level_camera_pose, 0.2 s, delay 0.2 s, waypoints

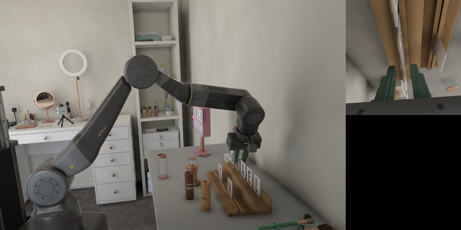R 235 353 896, -3 89 45, -100 0 -7, 22. Base. Camera 457, -1 19 98, 100 5 0
R559588474497589545400500493022 B500500500

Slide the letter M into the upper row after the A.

R559588474497589545400500493000 B500501500
